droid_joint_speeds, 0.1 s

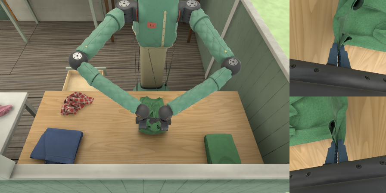R joints 86 33 -105 91 86 -73 -30, 832 -121 963, 0 0 -100, 100 -1 0, 4. L joints 84 24 -100 86 84 -76 -27, 845 16 965, 1 0 -100, -100 1 -1, 4. Torso joints 815. Base. Camera 1387 -121 2116, -57 1 -82, 2 100 1

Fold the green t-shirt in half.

[0.07, 0.19, -0.03, 0.54, -0.36, 0.08, 0.43, 0.99, 0.09, 0.17, -0.07, 0.55, -0.32, 0.07, 0.45, 0.99, 0.008, 0.000, 0.000, 0.00]
